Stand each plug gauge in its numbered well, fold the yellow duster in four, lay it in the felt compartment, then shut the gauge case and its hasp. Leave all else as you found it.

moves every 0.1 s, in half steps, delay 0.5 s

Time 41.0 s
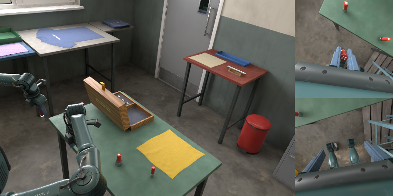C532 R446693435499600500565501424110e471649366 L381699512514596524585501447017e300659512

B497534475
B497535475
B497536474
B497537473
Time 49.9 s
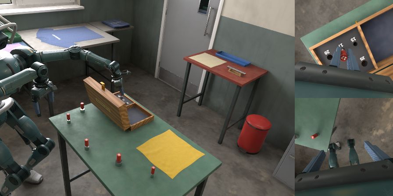C532 R383693514500600501473501404110e339649455 L477728618534594502505501400017e391669646

L508508500500500522500
L506508499499500516500
hold
L500498500500500500500
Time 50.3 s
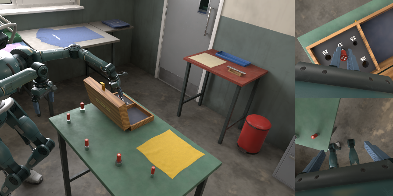C532 R383693514500600501473501404110e339649455 L476730618541591502504500400017e388669653

hold
hold
L500508500500500502500
L500516500499500504500
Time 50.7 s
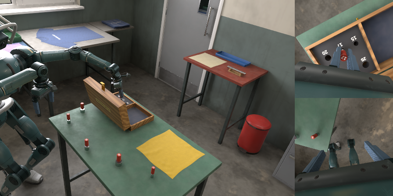C532 R383693514500600501473501404110e339649455 L477732617531595502504500400017e391670646

L502520500499500506500
L502520500499500504517
L500512500
hold
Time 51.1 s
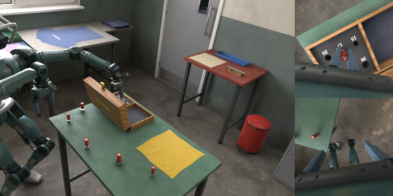C532 R383693514500600501474501404110e339649455 L477731617531595501504500400017e391670646

hold
R502502500500500500496 L500498500
R509506498 L500488500
R522512494500498498489 L500472500
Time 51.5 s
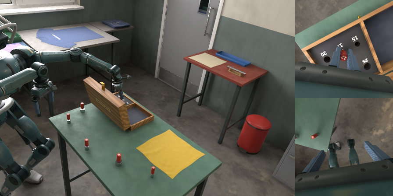C532 R383693514500600501474501404110e339649455 L478736617528596501504500400023e392672644

R543522488499494496500 L500446500
R562532484499492496484 L498422498500500502503
R577540480499492496500 L488408488500502502500
R586546478499492494480 L476402477502504502505
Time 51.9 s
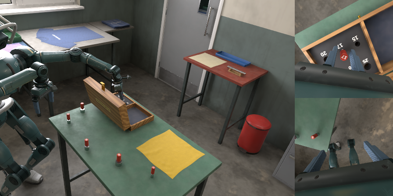C532 R383694514500600501474501404106e339649455 L477735617528596501504500400034e392672644

R590548477500490492500 L467400473502504502500
R592548475498490491481 L463402468499506504504
R592548477498490491500e534522535 L464404466499506504500
R592548477497490493488 L462406466501506504500
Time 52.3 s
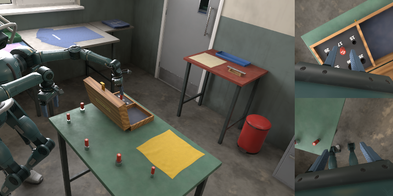C532 R393699511502600500477501403083e342652456 L477723617527596501504500400037e392668644

R592546477500490492500 L455408461501506504500
R590546477500490492500 L450416456499506504500
R584542478500492492500 L439430447499506504500e484458497
R573538482497492493500 L430444440499506504500
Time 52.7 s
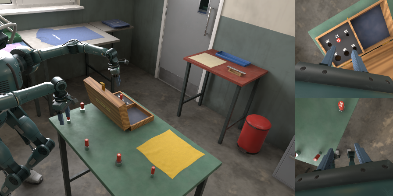C532 R412709506506600500484501401054e349659461 L470701611526597500500500400045e389658646

R553526488 L423462434502506502500
R534516492499496496500 L420480429501506504500
R517506497 L418492429499506504500
L418498429499506504500
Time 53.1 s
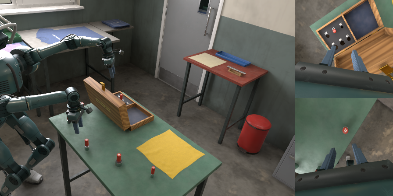C532 R431719501511599500491501400047e356665470 L460683602524597499496500400045e387649645

L418504429499506504500
L418512429499506504500e500484482
L422528432499506504500
L427546437501506504500
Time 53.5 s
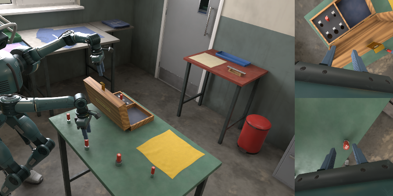C532 R441724499513599499495500400047e361669480 L443676588521598499492501400045e384643644

L435566445501506504500
L444578450499506504500
L453588460499506504500
R500500500 L460596466499506504500e516524481
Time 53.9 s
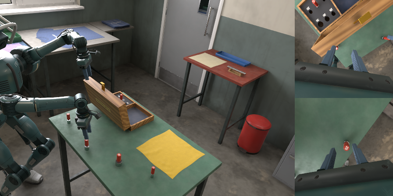C532 R441724499514599499495500400047e361670481 L426677573520598498487500401045e384640642

L463598468499506504500e517528477
L463596468499506504500
L467592471500506502500
L474582477500504502500
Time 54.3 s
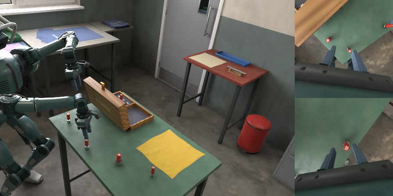C532 R441724499514599499495500400047e361670481 L413692562517599498483501401045e387642637

L482560486
L491536492
L498516498
L500506500
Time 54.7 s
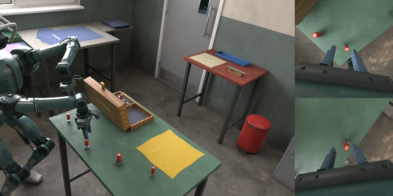C532 R441724499514599499495500400047e361670481 L405713555514599497479500402045e391648632

hold
hold
L498506500
L498516498
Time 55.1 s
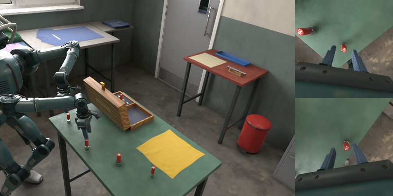C532 R441724499514599499495500400047e361670481 L401724552514599497478500403045e393654628

L496532497
L496542497
L496544497e505516493
L500542498e504512489
L500534500e503512493
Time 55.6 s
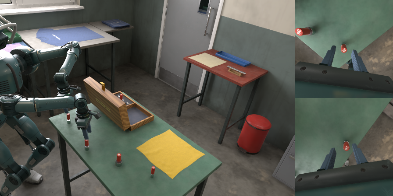C532 R441724499514599499495500400047e361670481 L401725552514599497478500403045e393655628

L500524500
L500512500
hold
hold
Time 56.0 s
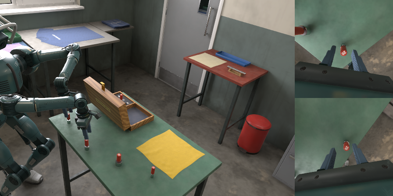C532 R441724499514599499495500400047e361670481 L401733552513599497478500403045e394658626

L500498500500500500464
hold
hold
hold
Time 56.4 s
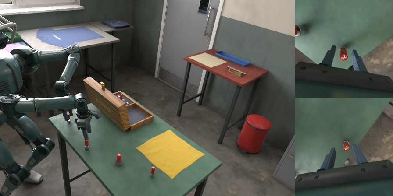C532 R441724499514599499495500400047e361670481 L401738552514599497478500403045e395660625

hold
hold
L500498500
L500488500
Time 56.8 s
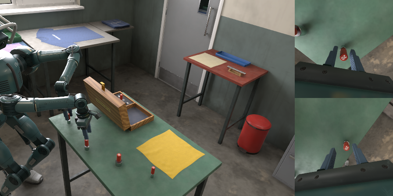C532 R441724499514599499495500400047e361670481 L401738552514599497478500403030e395660625

L500472500
L500444500
L500420500
L504402503
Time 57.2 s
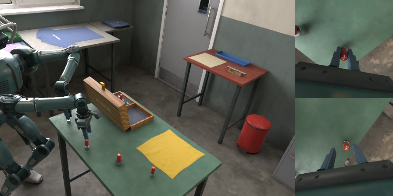C532 R441724499514599499495500400047e361670481 L401738552514599497478500403018e395660625

L507394507
L513392517500498500500
L522396525500496500500e479456526
L528400532500494500500e477458526
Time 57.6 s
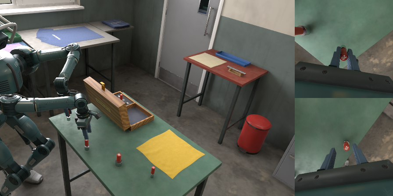C532 R441724499514599499495500400047e361670481 L401732552514599497478500403018e394657626

L532400537500492500500
L535402539500492500500
L537406542500492500500
L541412549502492500500
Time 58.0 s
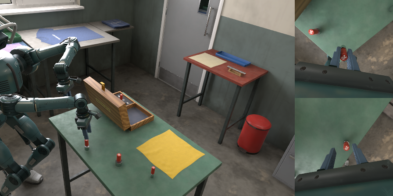C532 R441724499514599499495500400047e361670481 L403707554514599497478500402018e391649631

L548422554502492500500
L559438564500492500500e485488524
L565454574500492498500e487494526
L568472580500492498500e493504527
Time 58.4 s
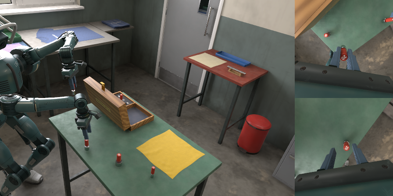C532 R441724499514599499495500400047e361670481 L409689561514599497483499401018e386641636

L570486581500492500500e495510526
L571496583500492500500
L573502584502492498500
L572510581502492498500
